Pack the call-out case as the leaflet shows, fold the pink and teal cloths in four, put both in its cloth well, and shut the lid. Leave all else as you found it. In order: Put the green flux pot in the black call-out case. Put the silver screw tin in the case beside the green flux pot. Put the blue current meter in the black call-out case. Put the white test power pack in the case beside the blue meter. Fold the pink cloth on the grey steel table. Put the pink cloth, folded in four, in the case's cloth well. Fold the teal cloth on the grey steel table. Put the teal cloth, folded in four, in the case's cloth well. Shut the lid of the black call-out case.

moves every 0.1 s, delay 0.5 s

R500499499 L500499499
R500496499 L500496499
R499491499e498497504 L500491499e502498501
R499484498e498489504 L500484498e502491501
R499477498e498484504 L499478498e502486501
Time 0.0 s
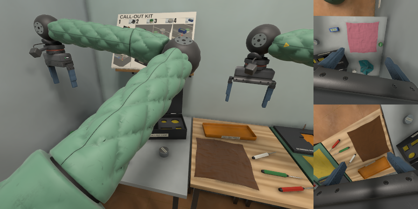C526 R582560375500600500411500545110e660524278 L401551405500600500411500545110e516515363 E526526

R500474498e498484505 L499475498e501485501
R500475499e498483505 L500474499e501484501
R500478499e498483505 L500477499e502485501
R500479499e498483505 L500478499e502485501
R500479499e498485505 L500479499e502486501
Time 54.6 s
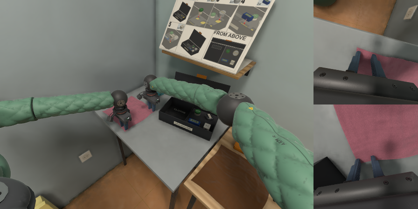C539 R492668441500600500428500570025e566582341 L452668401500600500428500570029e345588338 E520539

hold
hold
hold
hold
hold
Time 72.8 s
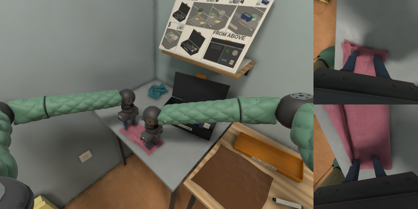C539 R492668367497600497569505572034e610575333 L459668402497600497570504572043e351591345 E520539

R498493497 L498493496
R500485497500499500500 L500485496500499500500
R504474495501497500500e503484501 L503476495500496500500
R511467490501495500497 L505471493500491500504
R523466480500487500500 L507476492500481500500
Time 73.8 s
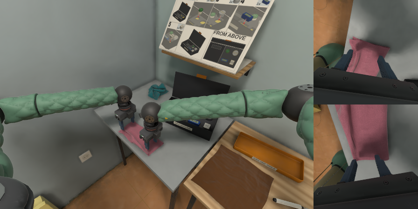C539 R496655361498600498561503579045e616566331 L459657397498600498558503582067e348587342 E520539

R542473465501474499500e538476472 L509493488501467500500
R542474465501474499496e538477469 L509492488501467500504
R540476467500476499500e536481468 L510492487501467500500
R536478471500478499500e532484469 L510492488501467500503
R526483479500484500500e523488476 L510492489501468500500
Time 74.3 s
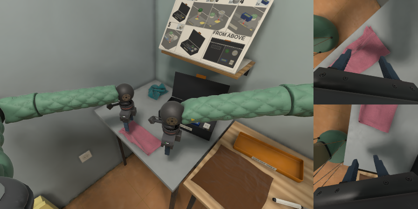C539 R515643345499600499524501597041e632556322 L462654393499600498507502600078e347587343 E520539

R516490486500491500500e513495485 L508494489500470500500
R507494493499495500500 L506495492500477500500
R502498498 L504496495500486500500
L502497497500493500500
L501498498
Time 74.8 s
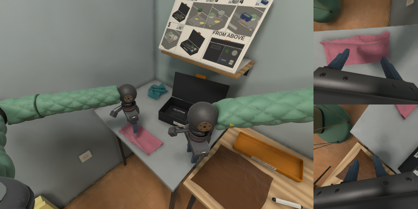C539 R535630329500600501480499598037e654542303 L467650387500600500444500583085e349590344 E520539

hold
hold
hold
hold
L504506500
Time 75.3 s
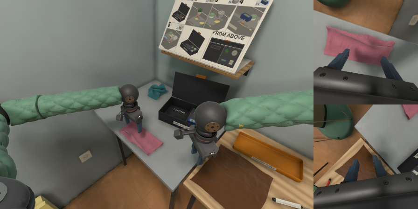C539 R537629327500600500475500597037e656541301 L469649384500600500425500566085e350591344 E520539

L508514500501499500500
L512525501
L514531501500499499500
L511530501500498499500
L506524500
L502519499501499500500
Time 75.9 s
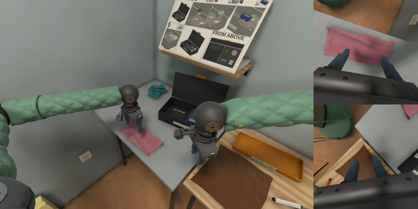C539 R537629327500600500475500597037e656541301 L470651385500600500425500566085e351593345 E520539

L501514499501499500489
L501507499500500500500
L501502499500501500477
hold
L500502499500502500490
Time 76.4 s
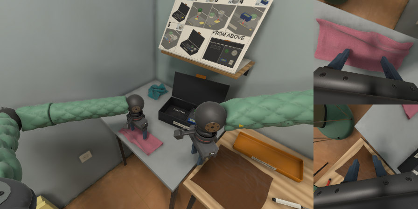C539 R537629327500600500475500597037e656541301 L475666385501600500424500565085e355600345 E520539

L500502499500502500490
L500502498500501500490
L500502498500501500490
L500502498500502500490
L500502498500502500490
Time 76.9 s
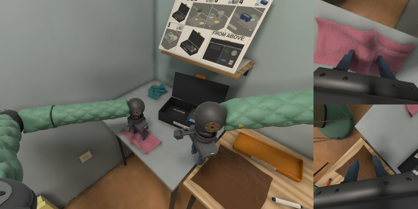C539 R537629327500600500475500597037e656541301 L475668386501600501424500565062e355601346 E520539

L500502498500502500490
L500502499500502501490
L500502499500501501490
L501502498500501500490
L500502498500501500493
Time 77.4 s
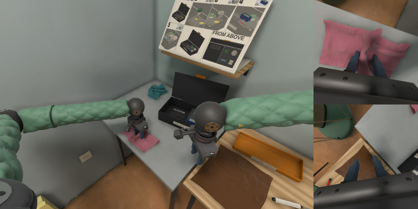C539 R537629327500600500475500597037e656541301 L475668386501600501426500567033e355601345 E520539

L500502498500500500493
hold
hold
hold
hold
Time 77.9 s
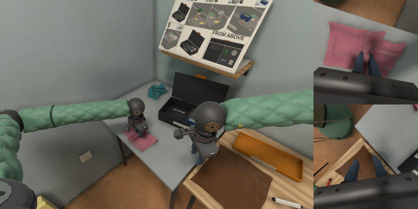C539 R537629327500600500475500597037e656541301 L475668386500600501428500569013e355601346 E520539

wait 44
L501494500
L502485502
L503470505500499500500
L504458507e505487511
L505450510500498500500
L505452512
L508457522500496500500
L512466533501494499500
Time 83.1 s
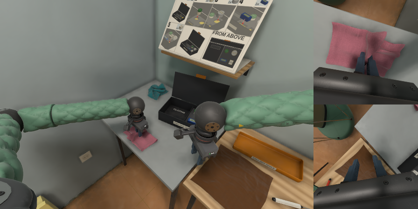C539 R537629327500600500475500597037e656541301 L475666386500600501428500569007e356600346 E520539

L516478544502492498500
L518488552503491498500
L520495554503491498500e534507522
L522497553504492498500e537505523
L523499549504495499500e538506522
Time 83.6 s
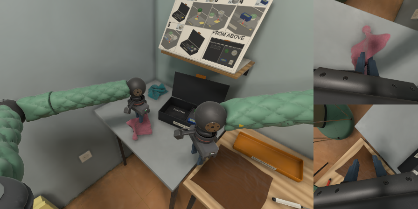C539 R537628327500600500475500597037e656541301 L479641396501600501424500565007e361593354 E520539

L523501545503498499500e537506520
L527503541503500499500
L530504532504500500500
L534506513504500502500
L537506494504500503500
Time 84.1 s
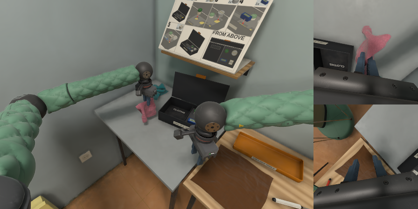C539 R537629327500600500475500597037e656541301 L489637423504600505415501553007e377595363 E520539

L538507483504499504500
L535509481503499505500
L534512481502500506500e536507510
L532516483501500507500
L529520485500500507500
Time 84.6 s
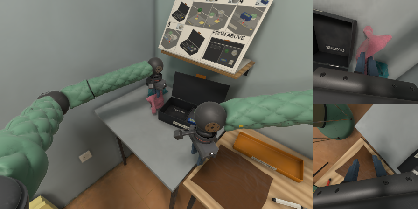C539 R537629327500600500475500597037e655541300 L504640438503599510415497552007e395598371 E520539

L526523486500500506500
L522525488500499506500
L520526489500499505500
L517524491500500505500
L514520492500500504500
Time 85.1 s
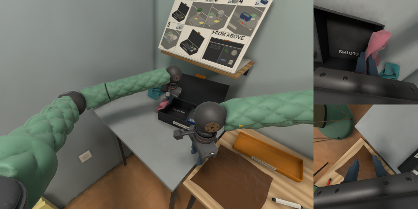C539 R537629327500600500475500597037e655541301 L522647430492599514415486551006e411602376 E520539

L512515493500500503500
L510512494500500502500
L505505497500500501500
hold
hold
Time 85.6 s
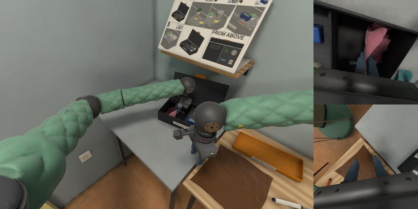C539 R537629327500600500475500597037e655541301 L533661424482598513416478550006e423608376 E520539

hold
hold
L497491500500500498500e500496502
L493482502500500496500
L488470504500500493500
L484462505501501491500
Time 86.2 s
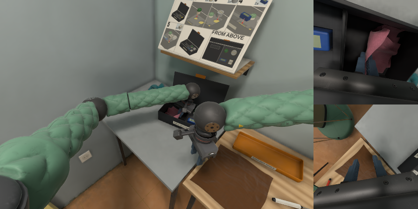C539 R537629327500600500475500597037e655541301 L536665423480597513417476550006e427610376 E520539

L479456508501501489500
L477455509501501489500
L473454511501501489500e466485496
L471456512501501489500e466485495
L466465516499501493500e472487495
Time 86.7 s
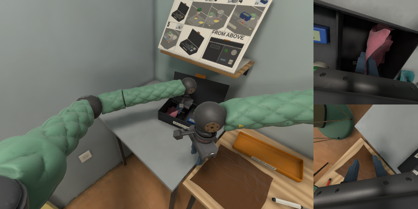C539 R536629327500600500475500597037e655541301 L531654425489598514415483551006e418605376 E520539

L462474519497500498500e478488496
L459480522497500501500
L459486522497500502500
L468490517497500502500
L479492511
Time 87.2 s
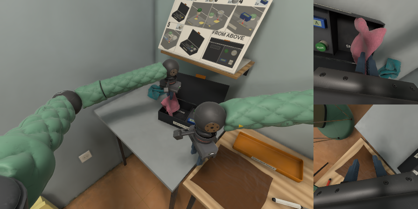C539 R537629327500600500475500597037e655541301 L517632432508599515415499552006e398598373 E520539

L490495505
hold
hold
hold
hold
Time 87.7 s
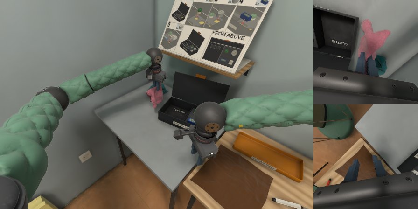C539 R537629327500600500475500597037e656541301 L499626442506599509415500552006e389592371 E520539

hold
hold
hold
hold
hold
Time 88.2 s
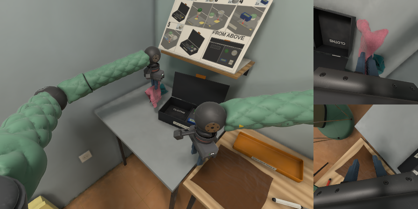C539 R537629327500600500475500597037e655541301 L498626443506599509415500552006e389592371 E520539

hold
hold
hold
hold
hold
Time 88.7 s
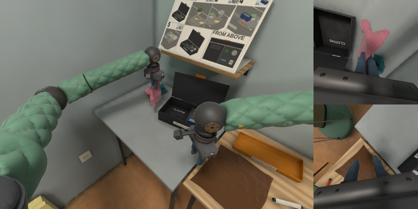C539 R537629327500600500475500597037e656541301 L498626443506599509415500552006e389592371 E520539

hold
hold
hold
hold
hold
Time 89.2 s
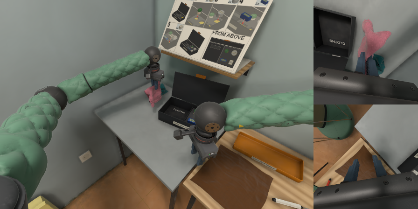C539 R537629327500600500475500597037e655541301 L498626443506599509415500552006e389592371 E520539

hold
hold
hold
hold
hold
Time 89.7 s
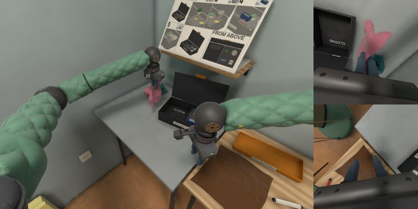C539 R537629327500600500475500597037e655541301 L498626443506599509415500552006e389592371 E520539

hold
hold
hold
hold
hold
